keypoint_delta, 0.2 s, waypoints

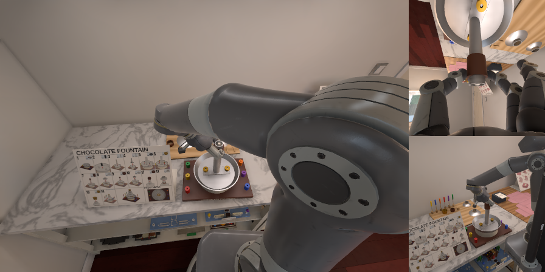R 58 500 431, 58 77 27, -34 -7 94, 40, tips 0 -32 176, 30 95 176, 0 31 178, -30 94 176. Base. Camera 783, 0 71 70, 100 0 0

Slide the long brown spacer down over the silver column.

R500537500495499514505501486t500513496i500500500m500482495r500500500
